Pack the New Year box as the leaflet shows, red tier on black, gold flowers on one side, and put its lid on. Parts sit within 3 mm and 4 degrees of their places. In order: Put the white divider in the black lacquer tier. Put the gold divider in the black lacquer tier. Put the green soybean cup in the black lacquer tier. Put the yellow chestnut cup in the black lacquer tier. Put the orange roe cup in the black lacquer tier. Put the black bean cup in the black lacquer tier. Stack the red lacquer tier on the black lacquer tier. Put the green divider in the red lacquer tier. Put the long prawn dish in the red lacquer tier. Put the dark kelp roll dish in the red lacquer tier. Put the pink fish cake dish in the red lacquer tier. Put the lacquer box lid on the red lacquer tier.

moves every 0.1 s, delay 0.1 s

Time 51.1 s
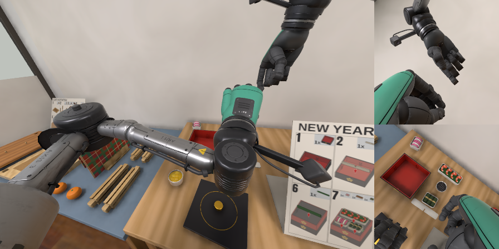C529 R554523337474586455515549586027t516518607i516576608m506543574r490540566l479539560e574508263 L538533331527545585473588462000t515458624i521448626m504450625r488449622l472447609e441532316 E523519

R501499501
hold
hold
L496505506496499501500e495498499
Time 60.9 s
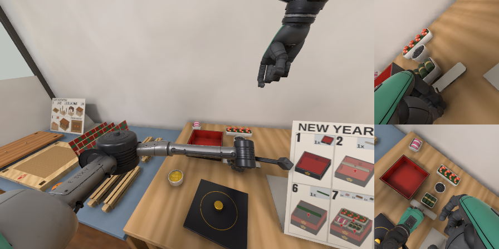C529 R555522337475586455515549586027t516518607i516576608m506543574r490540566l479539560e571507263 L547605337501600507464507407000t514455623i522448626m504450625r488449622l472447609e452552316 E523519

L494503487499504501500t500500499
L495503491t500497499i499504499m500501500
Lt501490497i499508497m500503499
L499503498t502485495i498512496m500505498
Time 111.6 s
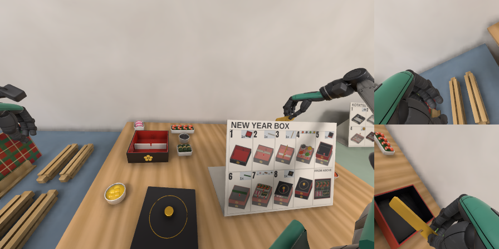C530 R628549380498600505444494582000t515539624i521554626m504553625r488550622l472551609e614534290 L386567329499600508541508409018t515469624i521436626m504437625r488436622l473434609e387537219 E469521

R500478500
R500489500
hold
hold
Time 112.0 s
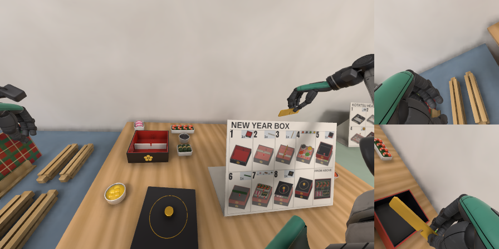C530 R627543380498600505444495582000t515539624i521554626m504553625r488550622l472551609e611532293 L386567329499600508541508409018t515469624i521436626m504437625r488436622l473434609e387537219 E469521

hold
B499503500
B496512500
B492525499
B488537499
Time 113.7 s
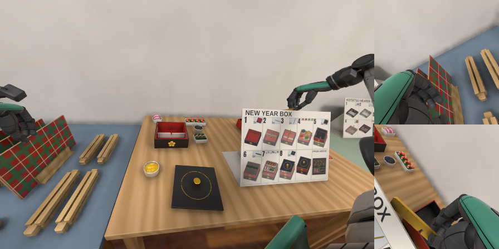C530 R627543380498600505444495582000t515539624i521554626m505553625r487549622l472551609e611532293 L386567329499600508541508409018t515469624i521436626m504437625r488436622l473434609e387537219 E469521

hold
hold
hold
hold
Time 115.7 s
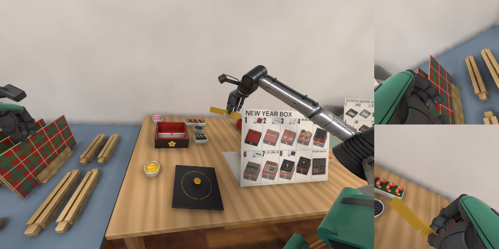C530 R559560394501600508519492598000t515539624i521554626m505553625r487549622l472551609e607536299 L386567329499600508541508409018t515469624i521436626m504437625r488436622l473434609e387537219 E469521

R445513500500518500500
R445515497500517500500t499514495i499488495
R446515494501517500500
R446516493501518500500
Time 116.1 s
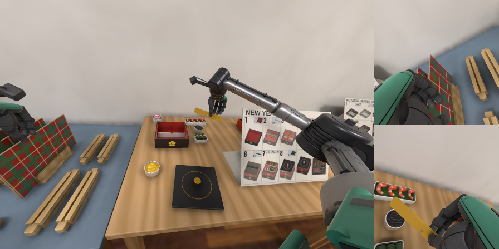C531 R535566393503600508545492589000t515539624i520554626m505553625r487549622l472551609e588536314 L386567329499600508541508409018t515469624i521436626m504437625r488436622l473434609e387537219 E469521

R446516491500518501500
R446516491500518501500
R446516491500518500500e441502515
R447516491500517500500
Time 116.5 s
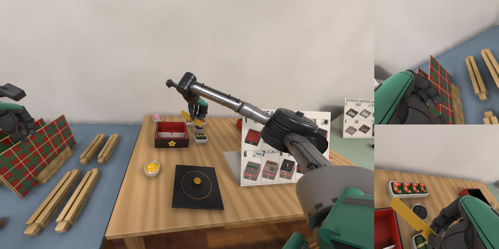C531 R513573390504600507566492575000t515539624i520554626m505553625r487549622l472551609e567538322 L386567329499600508541508409018t515469624i521436626m504437625r488436622l473434609e387537219 E469521

R449515491501516500500
R453514491501515500500
R463511493500512500500
R475507495500509500500
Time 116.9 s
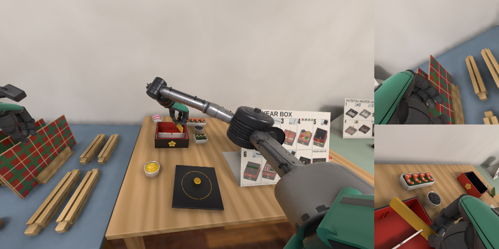C530 R496578387506600507579491561000t515539624i520554626m505553625r487549622l472551609e549540323 L386567329499600508541508409018t515469624i521436626m504437625r488436622l473434609e387537219 E469521

R489503498
hold
hold
hold
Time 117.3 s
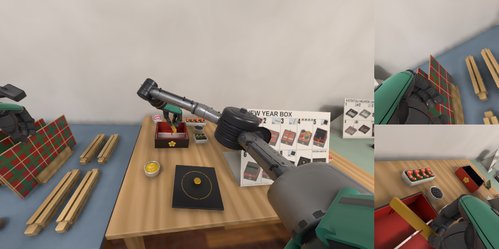C530 R492580386507600507582491556000t515539624i520554626m505553625r487549622l472551609e539540322 L386567329499600508541508409018t515469624i521436626m504437625r488436622l473434609e387537219 E469521

hold
R502509501499501500500
R504517502498503499500
R504523502499506499500
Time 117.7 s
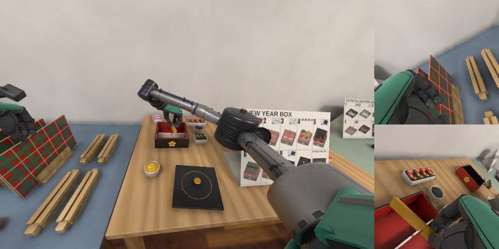C530 R492582387507600506583491556000t515539624i520554626m505553625r487549622l472551609e539541322 L386567329499600508541508409018t515469624i521436626m504437625r488436622l473434609e387537219 E469521

R501520501500508500500
R498513500500513500500
R497505499500516500500t501515494m499500500r502496498
R497501498500516500500
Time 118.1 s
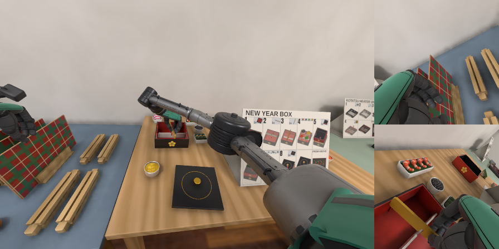C530 R492589387508600504590491544000t515539624i520554626m505553625r487549622l472551609e534544321 L386567329499600508541508409018t515469624i521436626m504437625r488436622l473434609e387537219 E469521

R498500498501513500500t500514495m500497498r501496498
R499500499501508500500
hold
hold
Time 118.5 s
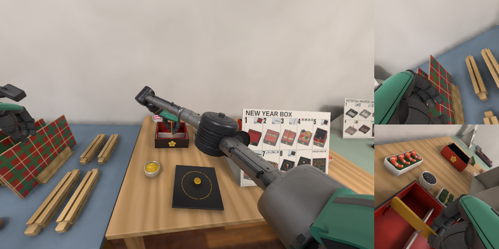C530 R492589386508600503595491529000t515539624i520554626m504552624r488548621l472551609e525543318 L386567329499600508541508409018t515469624i521436626m504437625r488436622l473434609e387537219 E469521

hold
R501500500499500500500
R501501500498499499500
R501502501
R500503501
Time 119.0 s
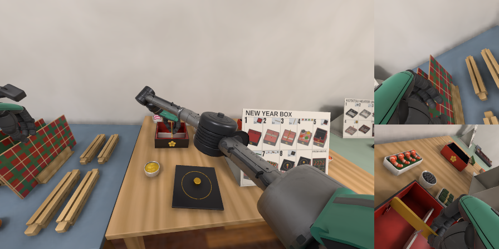C530 R492589386509600502595491530000t515539624i520554625m504552624r488548621l472551609e524543317 L386567329499600508541508409018t515469624i521436626m504437625r488436622l473434609e387537219 E469521

R500505500
R500505499
R501505499t500515494m500499500
R500505500
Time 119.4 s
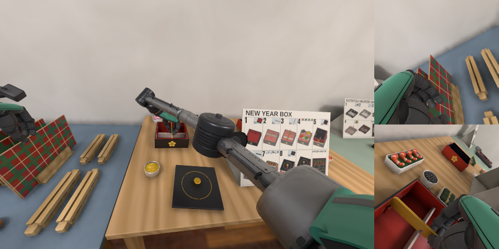C530 R492591387509600502595491530000t515539624i520554625m504552624r488548621l472551609e524544317 L386567329499600508541508409018t515469624i521436626m504437625r488436622l473434609e387537219 E469521

R500505500
R500505500
R500505500
R500505500
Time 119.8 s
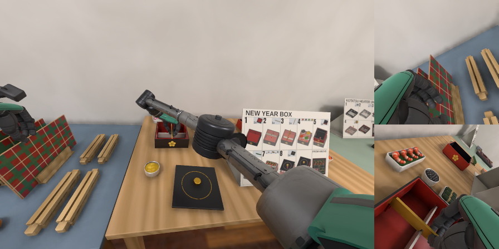C530 R492594387509600502595491530000t515539624i520554625m504552624r487548621l472551609e523545317 L386567329499600508541508409018t515469624i521436626m504437625r488436622l473434609e387537219 E469521

R500505499
R501505499
R501505499
R500505500
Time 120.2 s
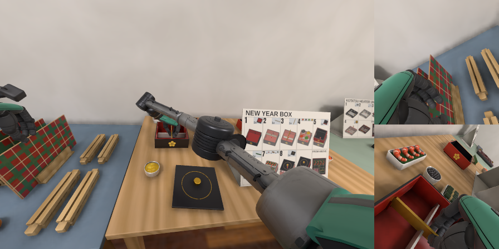C530 R492596387509600502595491530000t515539624i520554625m504552624r487548621l472551609e523546317 L386567329499600508541508409018t515469624i521436626m504437625r488436622l473434609e387537219 E469521

R500505500
R500505500
R500504500
hold
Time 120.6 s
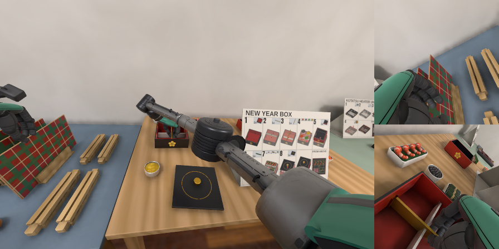C530 R492598387509600502595491530000t515539624i520554625m504552624r487548621l472551609e523547317 L386567329499600508541508409018t515469624i521436626m504437625r488436622l473434609e387537219 E469521

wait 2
Rt500508498i500494498r500499499
Rt500499500i500499500m500499500r500499500
Ri500501500m500501500r500501500l500501500
Rt500499500i500502500m500502500r500502500l500502500
Rt500499500i500502500m500503500r500503500l500503500
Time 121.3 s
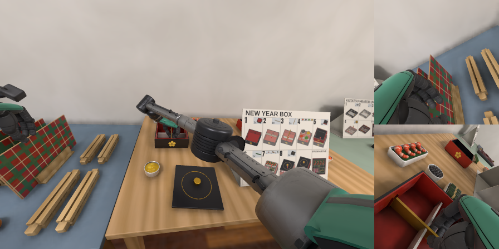C530 R492598387509600502595491530002t515537624i520555626m504553625r487549622l472552609e523547317 L386567329499600508541508409018t515469624i521436626m504437625r488436622l473434609e387537219 E469521

Rt500498500i500503500m500504500r500503500l500504500
Rt500493500i500507500m500508501r500510500l500510500
Rt500494500
Rt500496500m500505501r500508500l500508500
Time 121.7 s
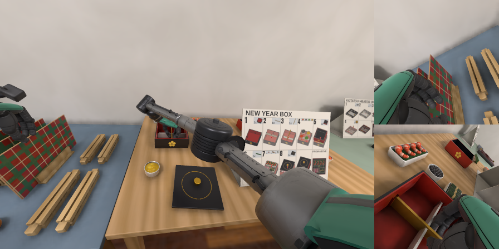C530 R492598387509600502595491530015t515532624i520562626m504561625r487558621l472561609e523547317 L386567329499600508541508409018t515469624i521436626m504437625r488436622l473434609e387537219 E469521

Rr500505500l500505500
Rm500501500
hold
R501494500
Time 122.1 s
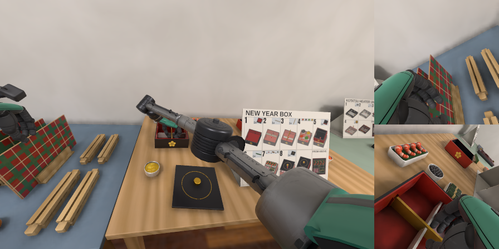C530 R492598387509600502595491530018t515530624i520563626m504563626r487563621l472566609e523547317 L386567329499600508541508409018t515469624i521436626m504437625r488436622l473434609e387537219 E469521

R501485500
R500471499e503484504
R499458497
R495456492e505471503
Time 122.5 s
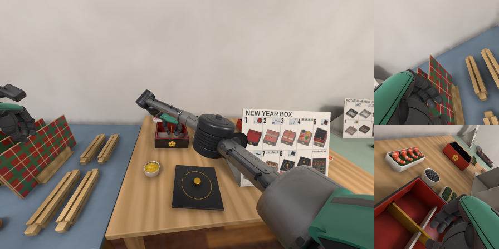C530 R492591386509600502595491530018t515530624i520563626m504563626r487563621l472566609e524545317 L386567329499600508541508409018t515469624i521436626m504437625r488436622l473434609e387537219 E469521

R491467483e506467503
R488478477e506466501
R486482472e505468499
R483482466e502467496
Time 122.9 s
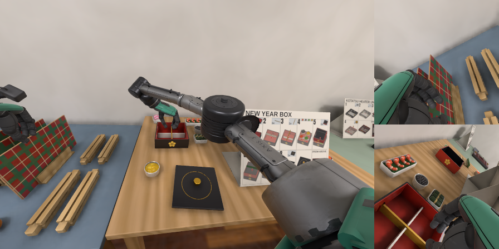C530 R487578379509600503595490530018t515530624i520563626m504563626r487563621l472566609e527529318 L386567329499600508541508409018t515469624i521436626m504437625r488436622l473434609e387537219 E469521

R482483463e499468494
R485486469e497476494
R489491479e496486495
R494496490e495491496
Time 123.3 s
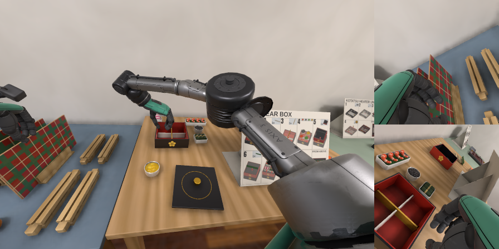C530 R482572368509600503595490530018t515530624i520563626m504563626r487563621l472566609e527520317 L386567329499600508541508409018t515469624i521436626m504437625r488436622l473434609e387537219 E469521

Re497496498
R500500499499500500500
hold
hold
